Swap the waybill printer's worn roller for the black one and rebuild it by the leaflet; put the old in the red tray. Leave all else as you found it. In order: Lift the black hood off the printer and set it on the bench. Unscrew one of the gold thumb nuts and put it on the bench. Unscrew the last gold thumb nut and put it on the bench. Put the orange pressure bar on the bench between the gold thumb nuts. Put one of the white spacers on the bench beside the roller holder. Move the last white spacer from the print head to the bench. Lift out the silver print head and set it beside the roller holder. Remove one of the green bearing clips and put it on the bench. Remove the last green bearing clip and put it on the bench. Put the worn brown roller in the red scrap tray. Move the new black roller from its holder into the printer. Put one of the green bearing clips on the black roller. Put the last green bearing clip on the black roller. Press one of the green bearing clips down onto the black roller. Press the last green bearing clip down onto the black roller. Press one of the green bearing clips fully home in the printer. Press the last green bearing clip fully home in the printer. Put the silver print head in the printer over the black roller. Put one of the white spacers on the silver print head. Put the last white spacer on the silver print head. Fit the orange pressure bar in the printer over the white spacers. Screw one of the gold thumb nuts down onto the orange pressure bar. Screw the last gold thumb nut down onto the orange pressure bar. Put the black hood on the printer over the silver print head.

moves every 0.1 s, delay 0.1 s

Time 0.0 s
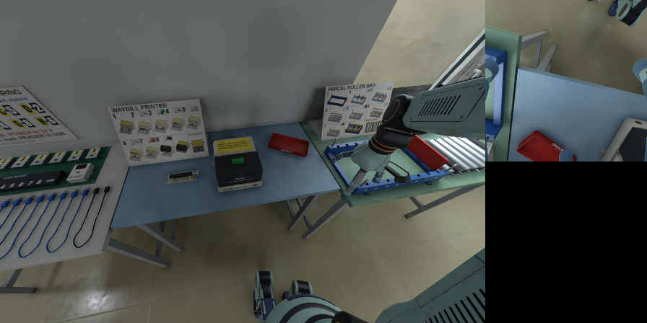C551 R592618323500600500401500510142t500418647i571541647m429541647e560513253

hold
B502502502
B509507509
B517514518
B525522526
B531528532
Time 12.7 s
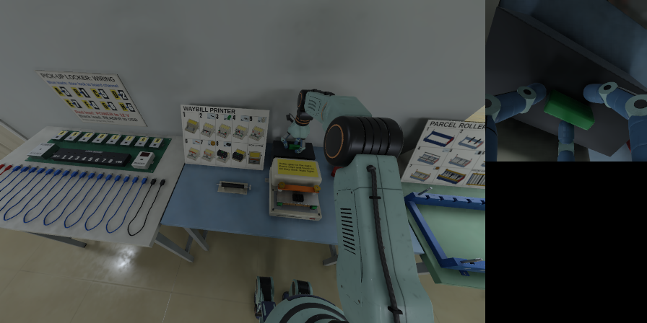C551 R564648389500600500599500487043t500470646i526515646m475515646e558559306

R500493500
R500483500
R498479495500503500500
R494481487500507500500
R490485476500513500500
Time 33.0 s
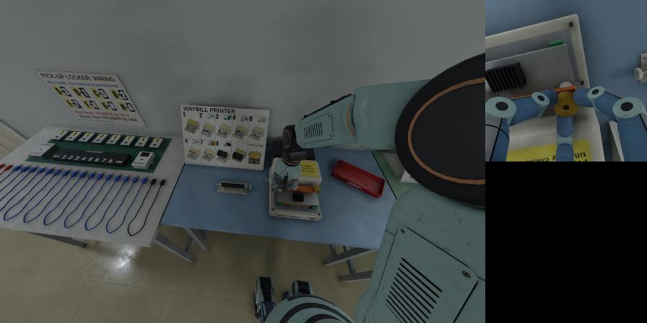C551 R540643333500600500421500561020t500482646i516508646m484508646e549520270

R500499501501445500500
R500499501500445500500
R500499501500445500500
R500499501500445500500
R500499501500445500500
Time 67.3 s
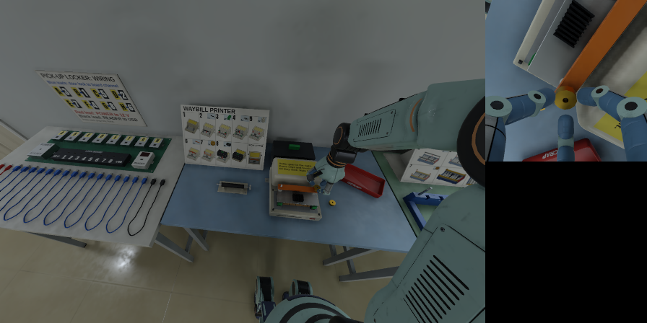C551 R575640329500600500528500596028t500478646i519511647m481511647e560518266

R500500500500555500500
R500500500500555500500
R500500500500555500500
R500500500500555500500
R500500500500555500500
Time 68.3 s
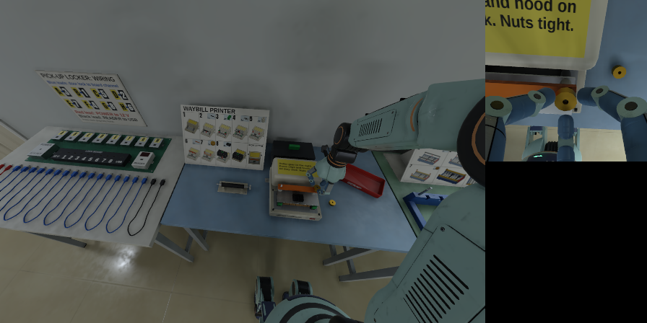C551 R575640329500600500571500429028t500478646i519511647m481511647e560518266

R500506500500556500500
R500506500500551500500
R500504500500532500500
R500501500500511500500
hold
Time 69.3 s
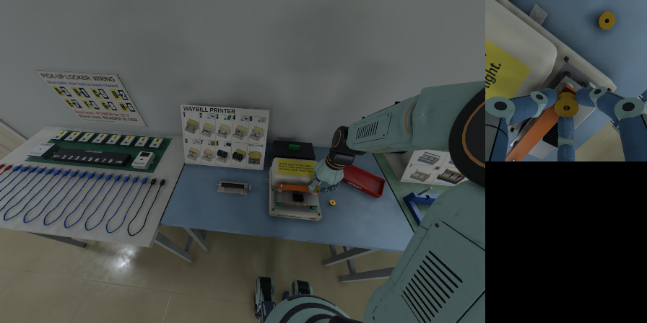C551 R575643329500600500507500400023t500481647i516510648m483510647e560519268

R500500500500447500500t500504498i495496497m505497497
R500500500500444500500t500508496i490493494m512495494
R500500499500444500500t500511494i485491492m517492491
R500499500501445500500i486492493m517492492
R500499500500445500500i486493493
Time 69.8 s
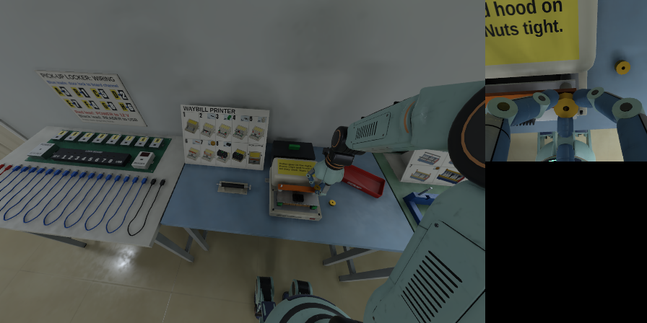C551 R575643329500600500587500452019t500483646i515508646m483509646e560519268

R501499500500445500500i486494493
R501499500500445500500m516493492
R501499500500444500500
R501499500500444500500
R501499500500444500500
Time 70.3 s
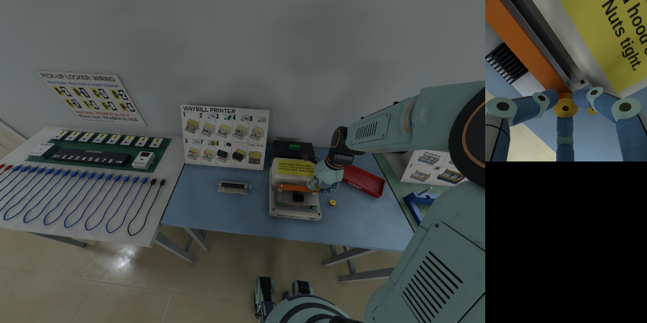C551 R574643329500600500586500551019t500482646i515508646m483508647e560519268

R501499500500445500500
R502499500500445500500
R502499501500444500500
R501499501500445500500
R501499501500445500500
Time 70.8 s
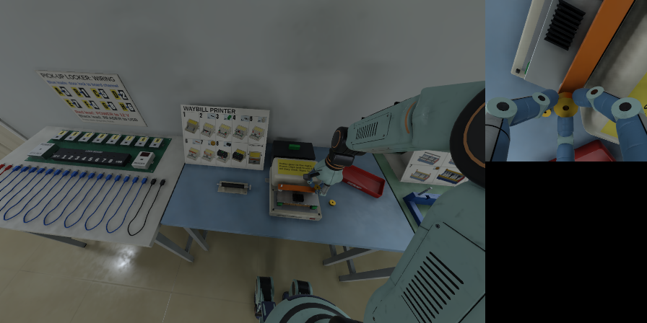C551 R574643329500600500500500600019t500482646i515507646m484508646e560519268

R501499501500445500500
R501499501500444500500
R501499502500444500500t500512495i485496494
R501499502500445500500
R501499502501445500500
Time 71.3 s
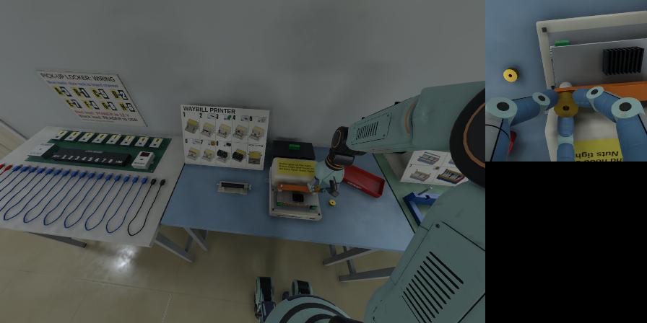C551 R575643328500600500414500551019t500483646i515508647m484509646e560519268

R500499502501445500500t500511495i485495492
R500499502500445500500
R499499502500445500500
R499499501501444500500
R499499501501445500500
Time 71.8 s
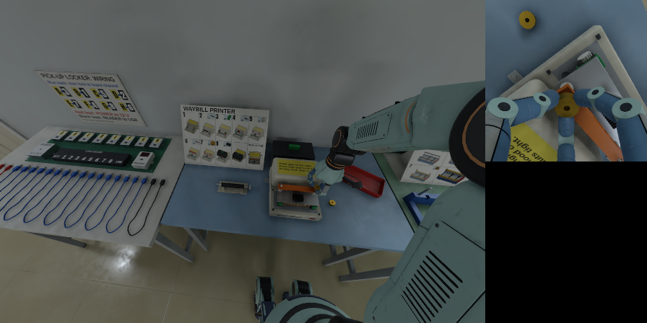C551 R575643328500600500413500451019t500483646i515509647m484509647e560519268

R499499501500449500500
R499499501500468500500
hold
hold
R499499500500500500500
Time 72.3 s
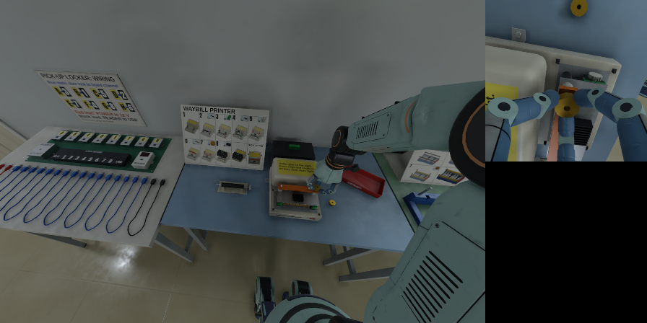C551 R575643329500600500455500411019t500483646i515509646m484509647e560519268

hold
Rt500508496i488496495m511494494
R499499500501502500500t500503499i496499499m504498499
R499498500501508500500t500499500i501501500m499501500
R499496500500528500500t500497500i503502500m497501500
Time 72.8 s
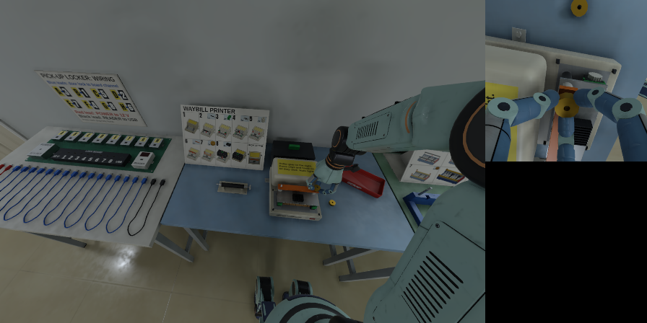C551 R575643329500600500454500411020t500483647i516509647m483510647e560519267

R500494500500548500500t500497499m497501499
R500494500500558500500t500498500
R500495500500560500500t500498500m499501500
R500497500500559500500
R500499500500559500500
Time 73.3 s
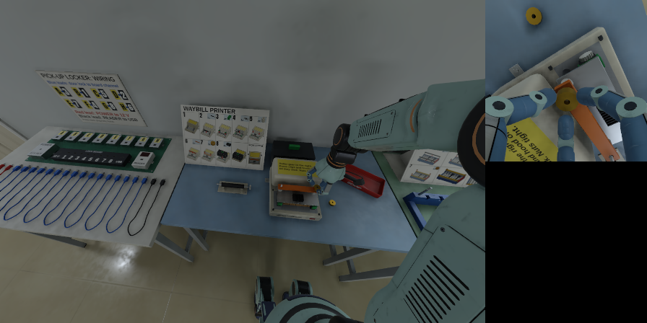C551 R575640329500600500401500484027t500479646i518511647m481511646e560518266

R500500500500559501500
R500500500500560501500
R500500500500560500500
R500500500499559500500
R500500500500559500500
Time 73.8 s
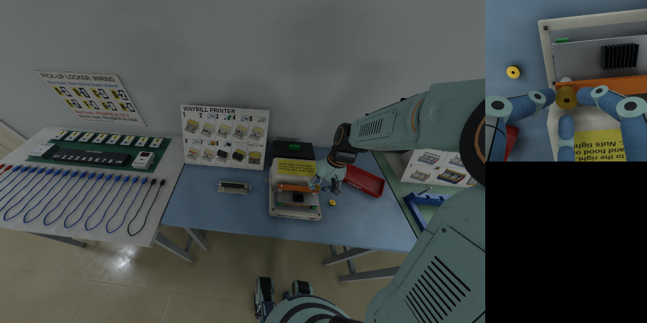C551 R575640329500600500443500582028t500479646i518511647m480511647e560518266

R500500500500559500500
R500500500500559500500
R500501500500559500500
R500501500500560500500
R500500500500560500500
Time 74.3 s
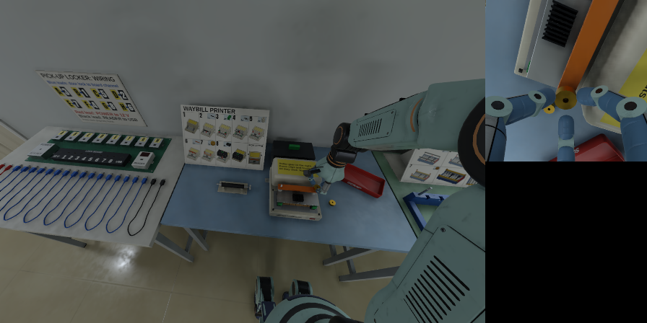C551 R575640329500600500548500588028t500479646i518511647m480511647e560518266

R500499500500560500500
R500500500500559500500
R500500500500560500500
R500500500500560500500
R500500500500559500500
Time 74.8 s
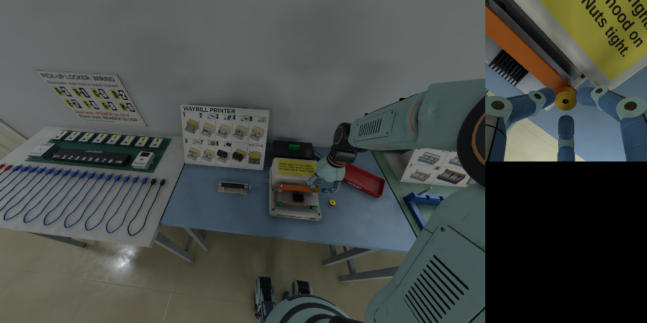C551 R575640329500600500600500494028t500479646i518511647m480511647e560518266

R500501500500558500500
R500503500500559499500
R500505500500559499500
R500506500500560500500
R500506500500555500500
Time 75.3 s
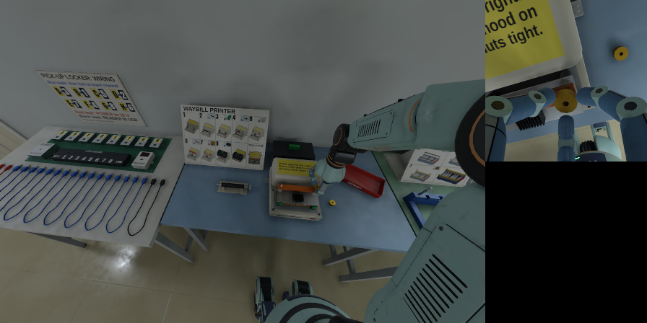C551 R575641329500600500539500408028t500479646i518511647m480511647e560519267

R500504500500535500500
hold
hold
hold
R500499500500498500500t500504500i495497500m504497500
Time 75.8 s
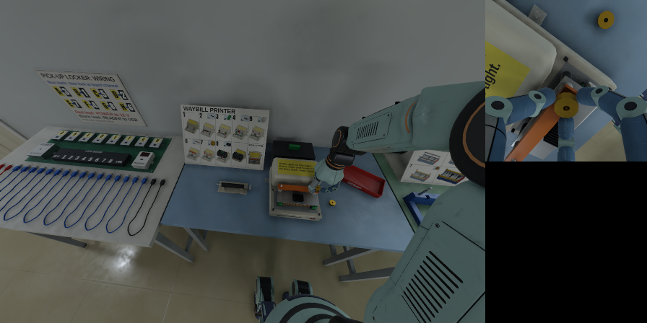C551 R575643329500600500498500400028t500479646i518511647m480511647e560519268

R500499500500493500500
R500500500500473500500t500504500i495497500m505497500
R500500501500452500500t500501500i498499499m502500499
R500500501500443500500t500504498i494495496m506497497
R500500500500441500500t500508496i489491493m512494494
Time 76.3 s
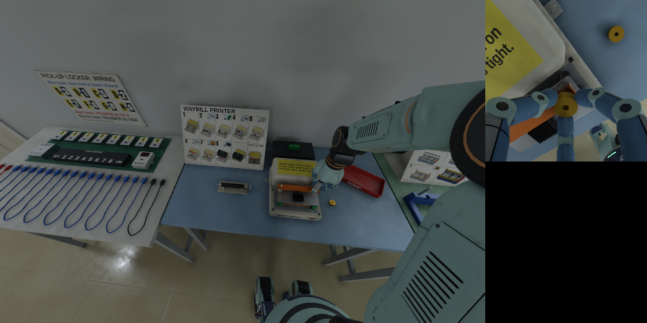C551 R575642329500600500546500411022t500481647i516510648m482510647e560519268

R500500500501440500500t500511495i486489492m515492492
R500500500501440500500
R500500500500441500500m514493493
R500500500499441500500m514494493
R500500500500440500500
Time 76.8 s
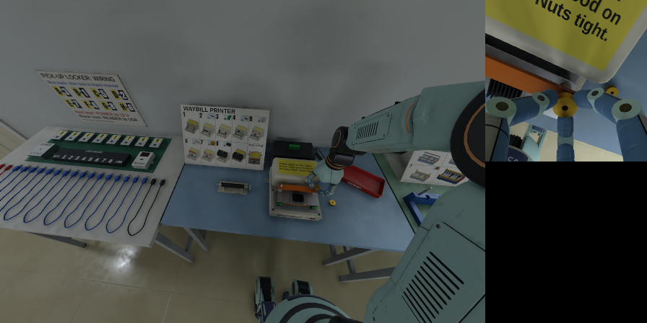C551 R575643329500600500600500503019t500482646i514509647m484509646e560519268

R500500500500441500500
R500500500500440500500
R501500500500441500500
R501500500500440500500
R501500500500441500500
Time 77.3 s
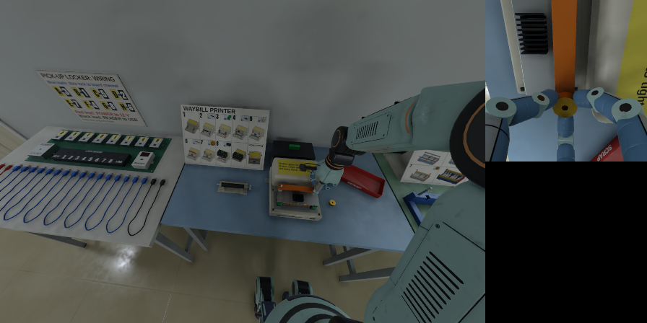C551 R575643329500600500542500591019t500482646i515509647m484509646e560519267

R501500500500440500500i487490492m512493494
R501500500500440500500
R501500500500441500500
R501500501500441500500
R501500501500440499500
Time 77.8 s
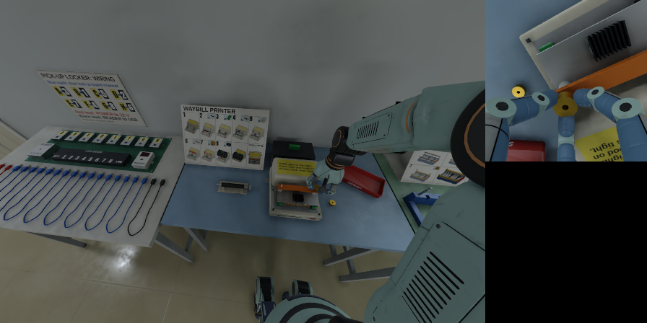C551 R574643329499600500436500577019t500482646i515508647m485509646e560519268

R501500501500441499500
R501500501500441500500
R501500501500441500500
R501500501501440500500
R501500501501441500500m511492494
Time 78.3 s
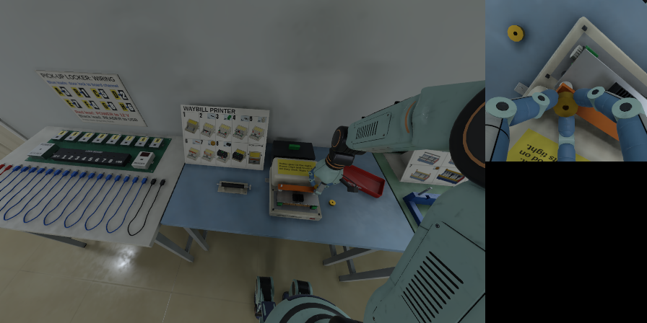C551 R574643328500600500403500477019t500482646i516509647m485509646e560519268

R501500501500440500500
R500500502500445500500
R500500502500466500500
R500500501500487500500
hold
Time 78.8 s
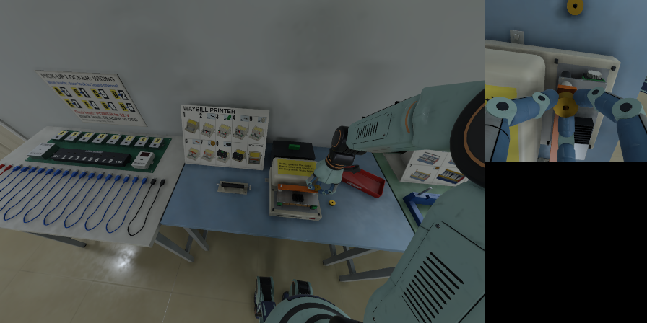C551 R575642329500600500455500411019t500482646i515509647m484509646e560519268

hold
R500499501501503500500t500508496i490492494m508494495
R500498501501508500500t500503499i497497499m503498499
R500496501500528500500t500499500i501501500m499500500
R500494501500548500500t500497500i503502500m497501500
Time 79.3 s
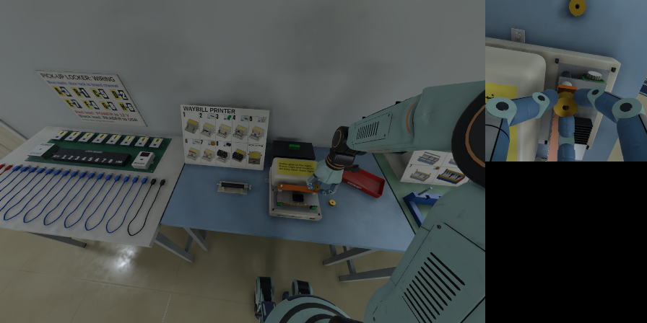C551 R575642328500600500447500415021t500482646i516509647m484510647e560519267

R500493501500557500500
R500495500500560500500
R500498500500560500500t500499500
R500500500500559500500t500499500
R500500500500559500500
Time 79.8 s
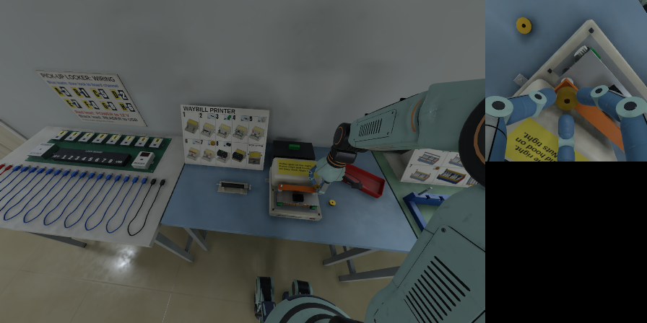C551 R575640329500600500400500507027t500479646i519511647m481511646e560518266

R500500500500560500500
R500500500500559501500
R500500500500560501500
R500500500500559500500
R500500500500559500500
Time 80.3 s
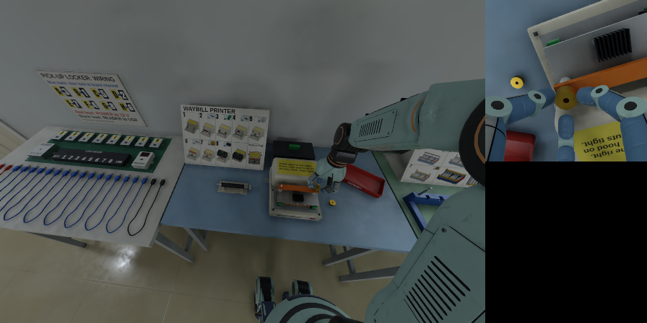C551 R575640329500600500463500593027t500478646i519511647m481511646e560518266

R500500500500559500500
R500500500500559500500
R500500500500559500500
R500500500500560500500
R500500500500559500500
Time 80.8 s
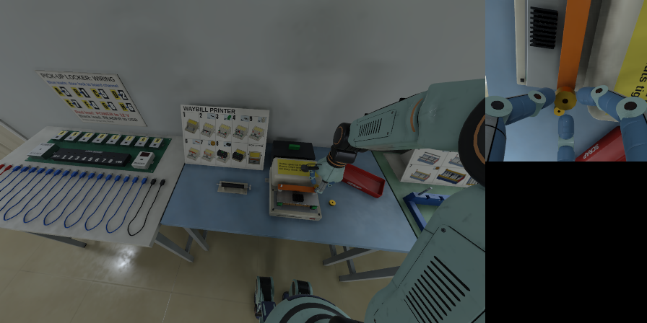C551 R575640329500600500567500574027t500478646i519511647m481511646e560518266

R500500500500559500500
R500500500500559500500
R500500500500560500500
R500500500500560500500
R500501500500559500500
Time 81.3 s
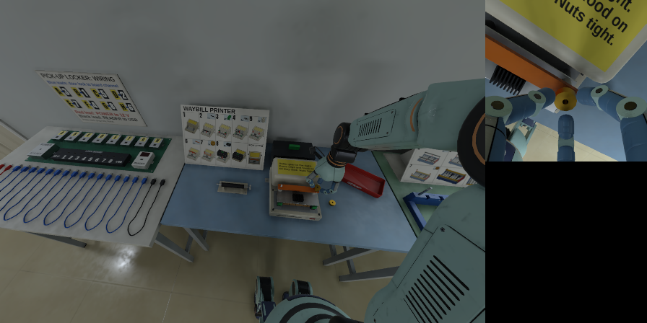C551 R575640329500600500596500472027t500478646i519511647m481511646e560518266

R500503500500559500500
R500505500500559500500
R500506500500560500500
R500506500500555499500
R500504500500534499500
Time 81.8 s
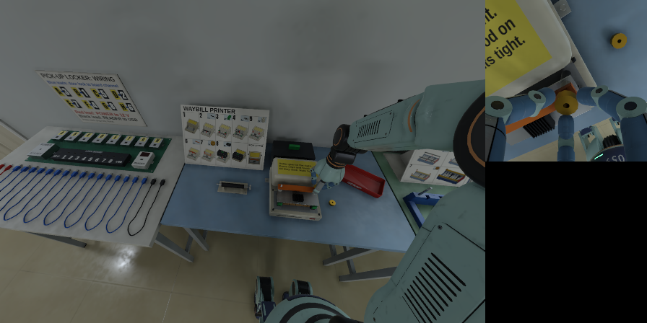C551 R575642329500600500518500402027t500478646i519511647m481511646e560519267

R500501500500512500500
R500500500500502500500
hold
hold
R500500500500498500500t500504500i495497499m504498500
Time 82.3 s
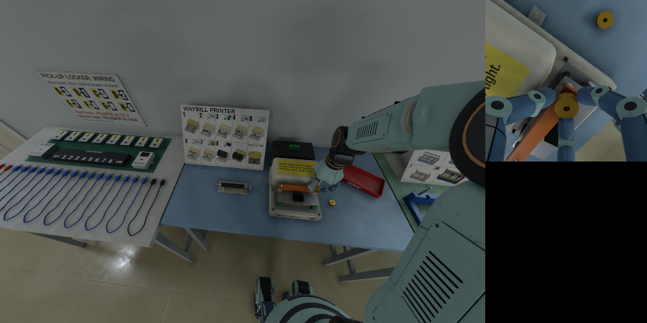C551 R575643329500600500497500400027t500478646i519511647m481511646e560519268

R500499500500493500500
R500499500500474500500t500504500i495497500m504498500
R500500500500455500500i500501500m500500499
R500500500500446500500t500503498i495496497m507497497
R500500500500445500500t500507497i490493494m512495494
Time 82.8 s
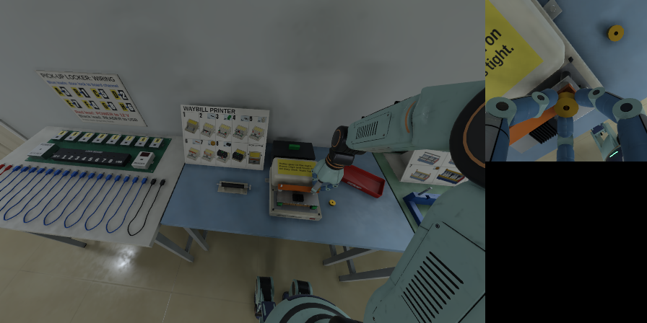C551 R575642329500600500543500410023t500482647i516510647m482510647e560519268

R500500500500445501500t500510495i486489492m516493493
R500500500500445501500
R500499501500445500500i488490493m513493494
R500499501500445500500
R500499500500444500500
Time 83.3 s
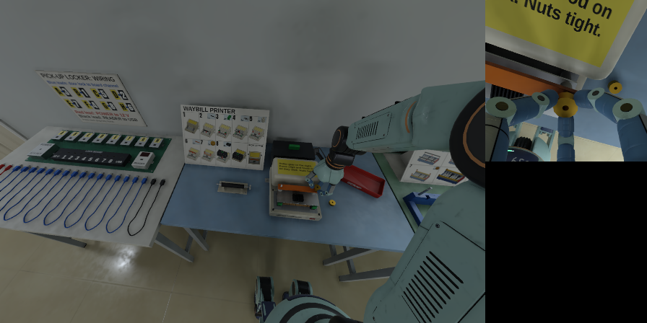C551 R575643329500600500600500491020t500482646i515509646m484509646e560519268

R500499500501445500500
R500499500500445500500
R500499500500445500500
R500500500500444500500
R500499500500445500500
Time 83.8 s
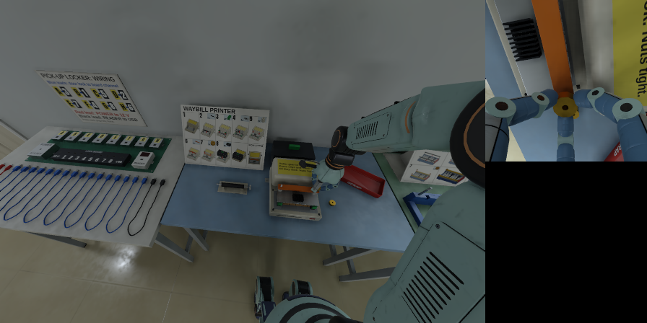C551 R575642329500600500558500582020t500482646i515509646m484508646e560519267

R500499500500445500500
R501500500500445500500
R500500500499445500500
R500500500499445500500
R500500500500444500500
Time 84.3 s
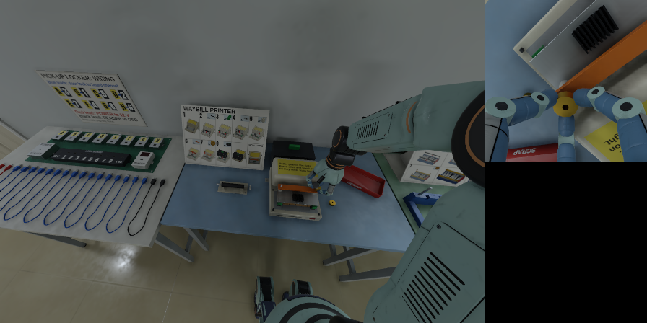C551 R575642329500600500459500591019t500482646i515508646m485509646e560519267

R500500500500445500500
R501500500500445500500
R501500500500445500500
R500499500500445500500
R500499501500445500500
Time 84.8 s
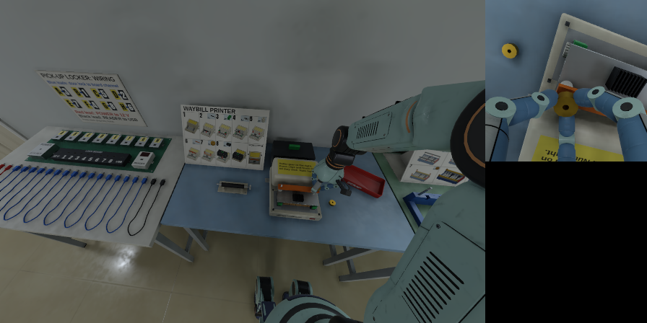C551 R575642329500600500401500511019t500482646i516508646m485509646e560519267

R501500501500445500500t500511495i487491492m510492494
R501500500500445500500
R501500500501445500500
R501499501501448500500
R500497501500467500500
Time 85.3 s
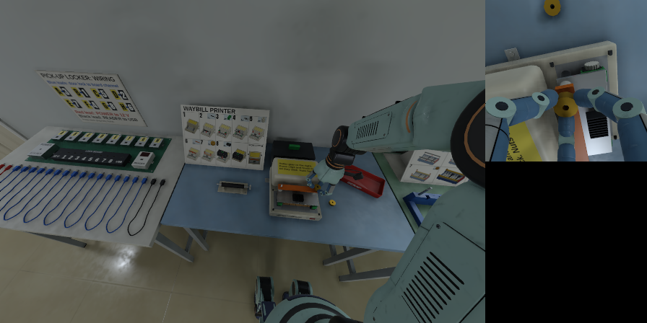C551 R575642328500600500440500420019t500482646i515509646m485509646e560519267

R500495501
R500492501
R500490500
R500493500i488490493m511492494
Rt500507497i493492496m507495497
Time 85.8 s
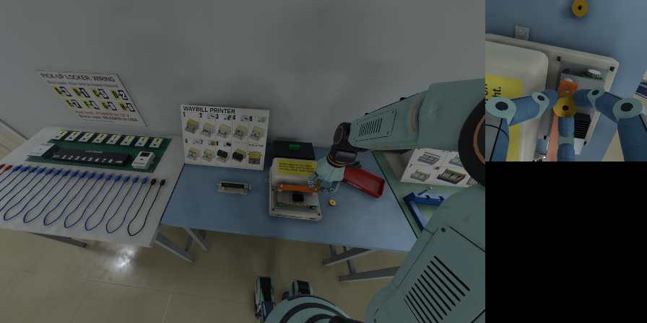C551 R575639329500600500456500410019t500482646i515509646m484509646e560518265

hold
hold
hold
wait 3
R500499500i492494496m506495497
R501497499500502500500
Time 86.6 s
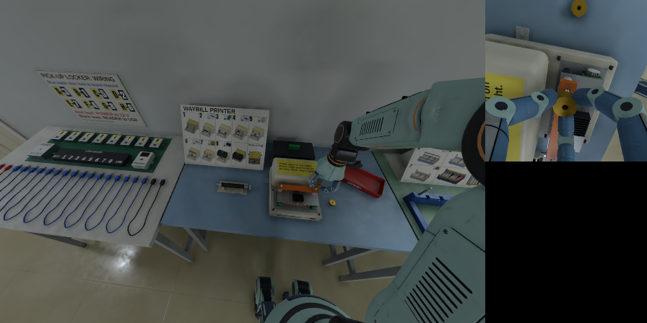C551 R575638329500600500456500410020t500481646i516508646m484509646e560518265

R507494499500511500500m505495497
R514494498500522500500i493494496
R522500497500535500500m504495498
R528507496500546500500m505495497
R530511496500551500500t500509496i492493495m506495496
